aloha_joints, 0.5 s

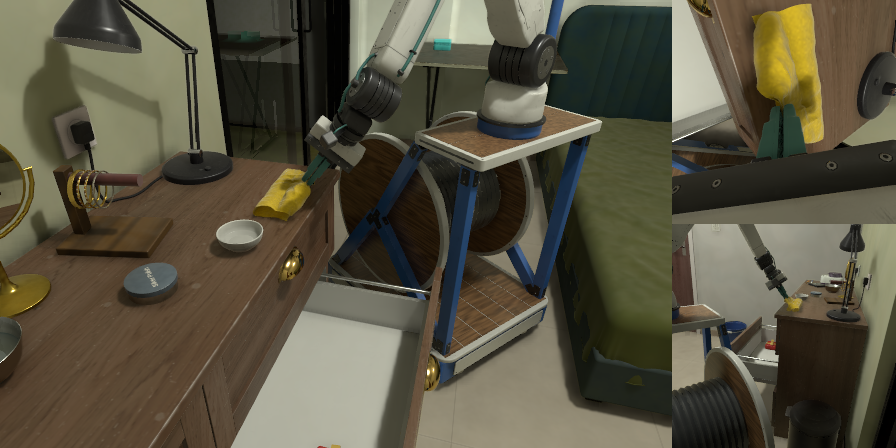R joints 80 34 110 -65 32 21, 234 -675 490, -42 -40 -81, -58 -57 58, 2. Camera 1008 -1122 912, -71 47 -52, 56 83 0
[1.404, 0.586, 1.913, -1.133, 0.564, 0.365, 0.02]

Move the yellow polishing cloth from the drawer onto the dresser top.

[1.413, 0.594, 1.814, -0.834, 0.692, 0.005, 0.00]
